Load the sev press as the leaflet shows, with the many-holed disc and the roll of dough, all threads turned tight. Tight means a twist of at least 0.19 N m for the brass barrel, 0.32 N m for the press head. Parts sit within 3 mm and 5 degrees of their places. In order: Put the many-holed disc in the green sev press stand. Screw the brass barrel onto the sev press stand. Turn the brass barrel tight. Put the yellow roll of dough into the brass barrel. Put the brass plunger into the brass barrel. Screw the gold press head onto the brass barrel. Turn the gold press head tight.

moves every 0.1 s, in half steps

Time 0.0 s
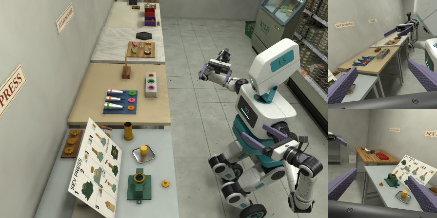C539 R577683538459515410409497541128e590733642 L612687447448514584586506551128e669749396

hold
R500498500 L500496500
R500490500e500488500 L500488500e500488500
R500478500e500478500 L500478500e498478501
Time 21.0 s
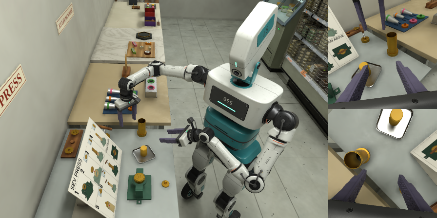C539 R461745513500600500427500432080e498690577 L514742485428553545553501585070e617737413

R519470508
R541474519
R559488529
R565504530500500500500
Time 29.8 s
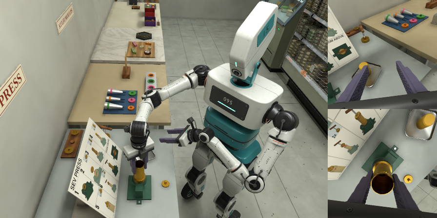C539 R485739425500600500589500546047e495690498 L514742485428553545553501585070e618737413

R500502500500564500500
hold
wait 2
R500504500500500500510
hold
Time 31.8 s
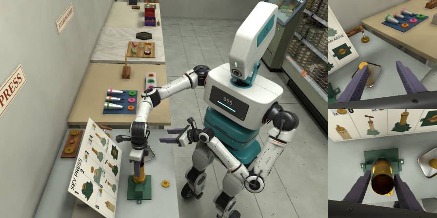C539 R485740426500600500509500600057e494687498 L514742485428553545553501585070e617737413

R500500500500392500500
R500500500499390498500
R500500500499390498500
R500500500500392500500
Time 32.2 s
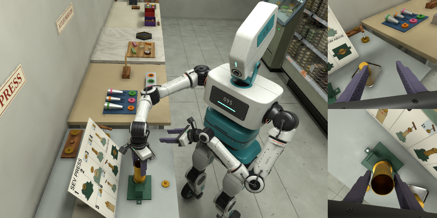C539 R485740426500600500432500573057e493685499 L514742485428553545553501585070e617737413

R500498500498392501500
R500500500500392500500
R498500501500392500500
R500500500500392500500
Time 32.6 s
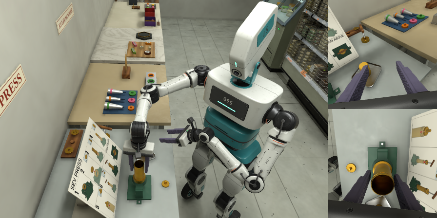C539 R485740426500600500400500499057e492683500 L514742485428553545553501585070e617737413

R500500500500392500500
R500500500500392500500
R500500500500392500500
R500500500500392500500
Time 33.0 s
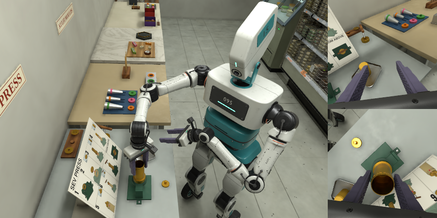C539 R485740426500600500426500433057e492681500 L514742485428553545553501585070e617737413

R500500500500392500500
R500500500500392500500
R500500500500392500500
R500500500500392500500
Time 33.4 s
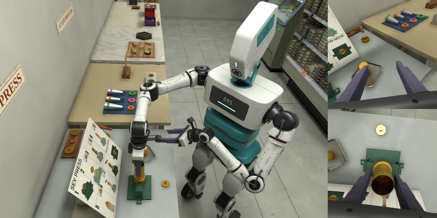C539 R485740426500600500510500400057e492679500 L514742485428553545553501585070e617737413

R500500500500392500500
R500500500500392500500
R500500500501392502500
R500500500501392502500
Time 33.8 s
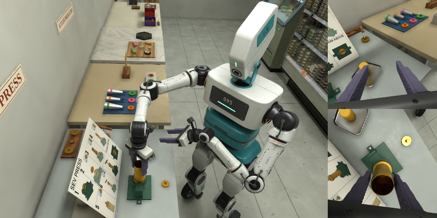C539 R485740426500600500580500440057e491678500 L514742485428553545553501585070e617737413

R500500500500416500500
R500500500500460500500
hold
hold
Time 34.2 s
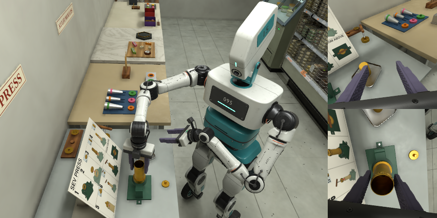C539 R485740426500600500597500475057e491677500 L514742485428553545553501585070e617737413

hold
R500500500500500500460
R500500500500500500460
R500500500500500500460
R500500500500500500460
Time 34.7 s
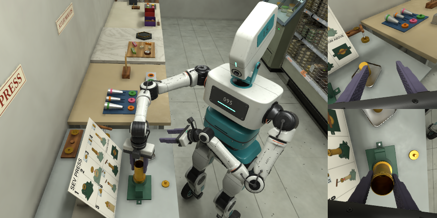C539 R485740426500600500597500475047e491677500 L514742485428553545553501585070e617737413

R500500500500500500490
R500500500500500500490
R500500500500526500490
R500500500500570500500e502508499
R500500500500598500500
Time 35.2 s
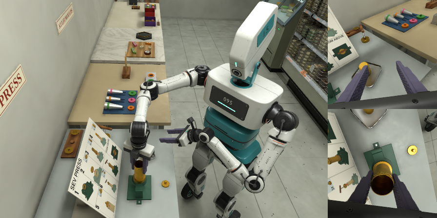C539 R485740426500600500587500451047e492678500 L514742485428553545553501585070e617737413

R500500500500606500500
R500500500500608500500
R500500500500610500500
R500500500500610500500
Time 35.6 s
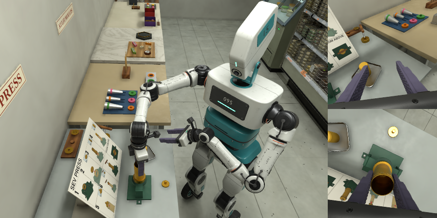C539 R485740426500600500523500403047e492679500 L514742485428553545553501585070e618737413

R500500500500608500500
R500500500500608500500
R500500500500608500500
R500500500500608500500e503514500
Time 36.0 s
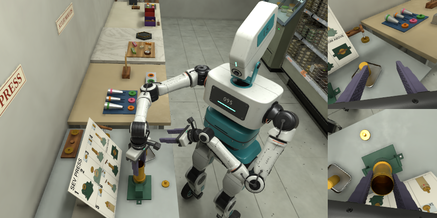C539 R485740426500600500453500412047e492680500 L514742485428553545553501585070e618737413

R500500500500608500500
R500500500500610500500
R500500500500610500500
R500500500500608500500
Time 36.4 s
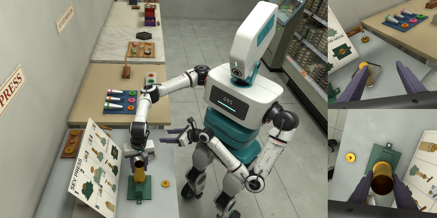C539 R485740426500600500401500487047e493683499 L514742485428553545553501585070e618737413

R500500500500608500500
R500500500500608500500
R500500500500608500500
R500500500500608500500
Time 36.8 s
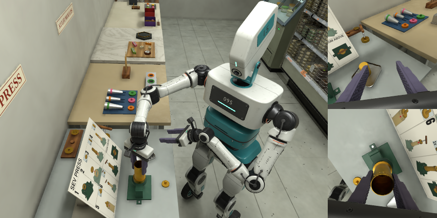C539 R484740426500600500423500564047e493684499 L514742485428553545553501585070e618737413

R500500500500608500500
R500500500500610500500
R500500500500610500500e505516496
R500500500500608500500
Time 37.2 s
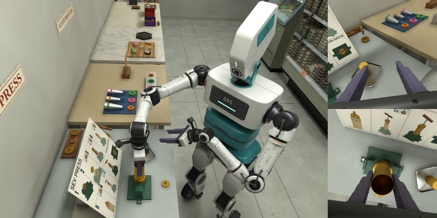C539 R484740426500600500496500600047e494687499 L514742485428553545553501585070e618737413

R500500500500608500500
R500500500500608500500
R500500500500608500500
R500500500500584500500
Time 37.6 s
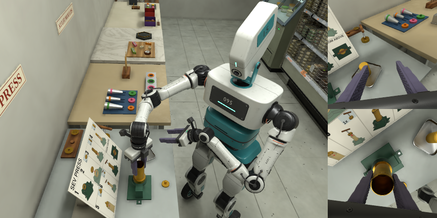C539 R484740426500600500571500570047e495689498 L514742485428553545553501585070e617737413

R500500500500540500500
hold
hold
R500500500500500500510
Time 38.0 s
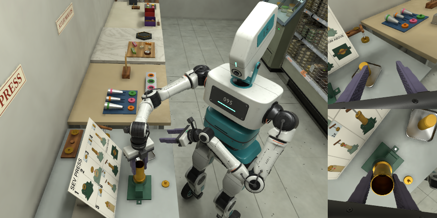C539 R484740426500600500582500557047e495690498 L514742485428553545553501585070e617737413

hold
hold
hold
R500500500500492500500
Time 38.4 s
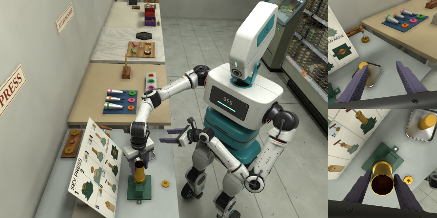C539 R485740426500600500582500557057e495690498 L514742485428553545553501585070e617737413

R500500500500454500500
R500500500500414500500
R500500500500396500500
R500500500500392500500
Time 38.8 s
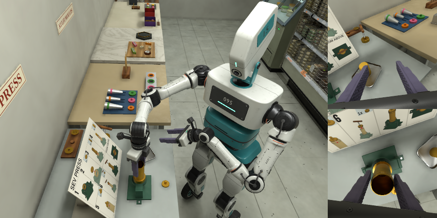C539 R484740426500600500531500595057e494688499 L514742485428553545553501585070e617737413

R500500500500392500500
R500500500500392500500
R500500500500392500500
R500500500500392500500
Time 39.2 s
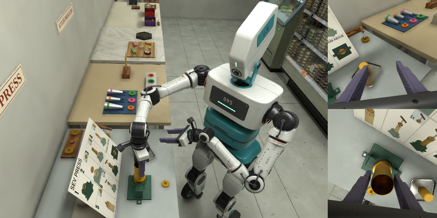C539 R485741426500600500450500587057e493685499 L514742485428553545553501585070e617737413

R500500500500392500500
R500498500500392500500
R500500500500392500500
R500500500499392498500
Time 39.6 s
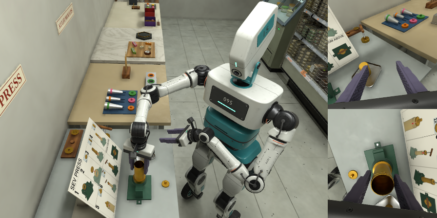C539 R485740426500600500402500522057e493683499 L514742485428553545553501585070e617737413

R500500500499392498500
R500500500500392500500
R502500499500392500500
R502500499500392500500e501502502
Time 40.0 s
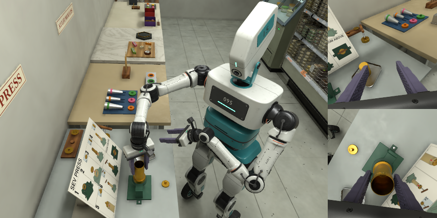C539 R485740425500600500418500443057e492681500 L514742485428553545553501585070e617737413

R500500500500392500500
R500500500500392500500
R500500500500392500500
R500500500500392500500
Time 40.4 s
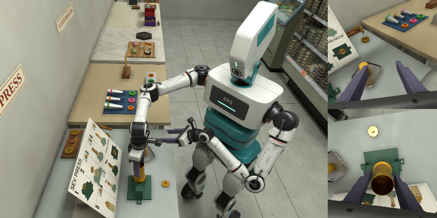C539 R485740426500600500487500401057e492681500 L514742485428553545553501585070e618737413

R500500500500392500500
R500500500500398500500
R500500500500438500500
R498500501500480500500
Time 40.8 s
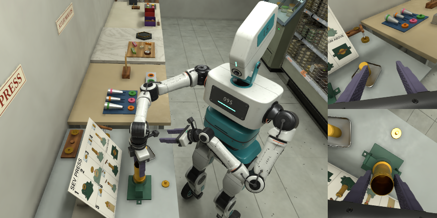C539 R485740426500600500543500410057e492679500 L514742485428553545553501585070e618737413

hold
R500500500500500500500
R502500499500500500460
R502500499500500500460
R500500500500500500460
hold
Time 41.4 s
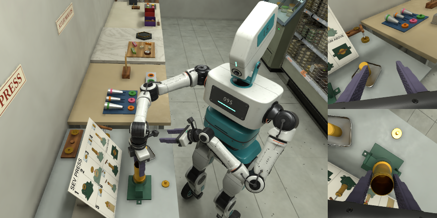C539 R485740426500600500545500411052e492679500 L514742485428553545553501585070e618737413

R500500500500500500490
R500500500500500500490
R500500500500508500490
R500500500500546500500
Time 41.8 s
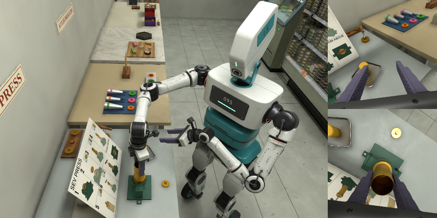C539 R485740426500600500538500408047e492679500 L514742485428553545553501585070e618737413

R500500500500588500500
R500500500500604500500
R500500500500608500500
R500500500500608500500
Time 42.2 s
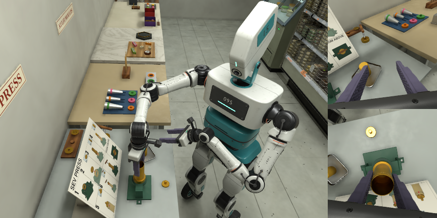C539 R485741426500600500461500408047e492680500 L514742485428553545553501585070e618737413

R500500500500608500500
R500500500500608500500
R500500500500608500500
R500500500500608500500e503514497
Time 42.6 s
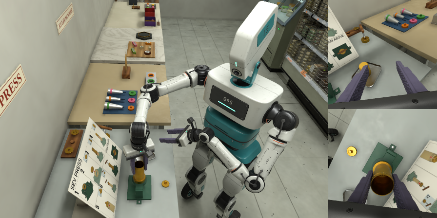C539 R485741425500600500406500467047e492682500 L514742485428553545553501585070e618737413

R500500500500608500500
R500500500500608500500
R500500500500608500500
R500500500500610500500
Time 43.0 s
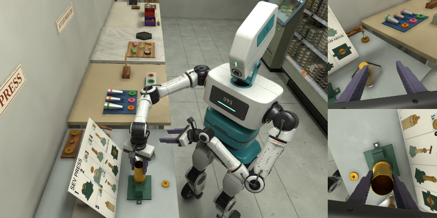C539 R484741425500600500411500547047e493684499 L514742485428553545553501585070e618737413

R500500500500602500500
R500500500500566500500
R500500500
R500500500500508500500
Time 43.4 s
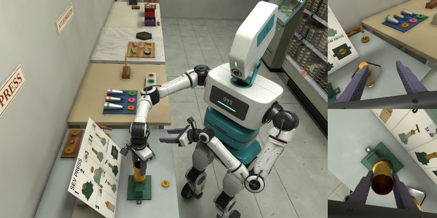C539 R485741426500600500434500575047e493685499 L514742485428553545553501585070e618737413

hold
hold
R500500500500506500538
hold
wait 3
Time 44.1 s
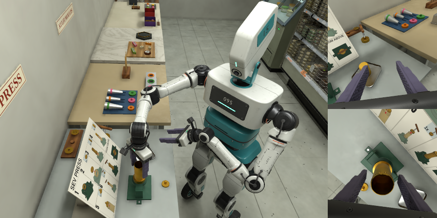C539 R485741426500600500435500576078e493685499 L514742485428553545553501585070e618737413

hold
R500498500 L497500500
R500482500 L485504497
R499462498 L469508494
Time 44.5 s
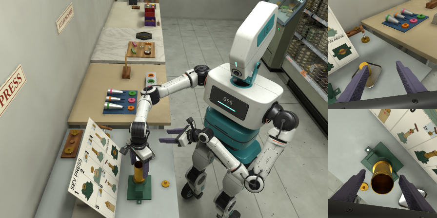C539 R485739426500600500436500577085e493684499 L513743485428553545553501585070e617737413

R500442500 L454514491
R499430506500502500500 L442516488
R490432532500504500500e481448531 L433520484
R478446562500508500500e466438566 L431522484500500500500
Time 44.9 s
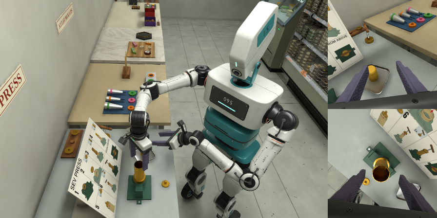C539 R484725428500600500437500578085e491676501 L500746482428553545553500585070e610734414

R468472585500510500500e465462584 L437524486
R466496594502510499500e472492592 L446524487
R463510594500510497500 L461522490
R460516594502510499500 L474520493
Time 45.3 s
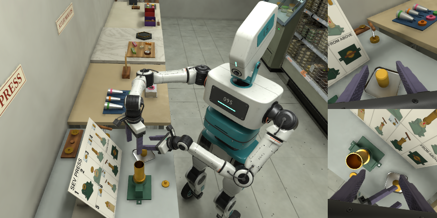C539 R476722448500600499444500583085e484672521 L488752479428553545553500585070e603730416

R460520594502510499500 L487512497
R459524592500510500500 L497504500
R458526591500510500500
R456528589502512499500 L500500500
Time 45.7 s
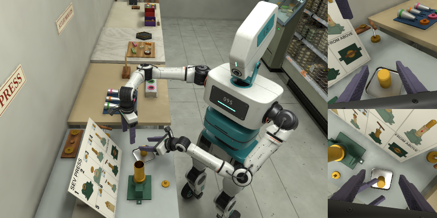C539 R467728469500600499450501587085e483675541 L487753479428553545553500585070e602730416

R454530586502512499500
R453532585500510500500
R450534584501510502500
R446534582501510502500
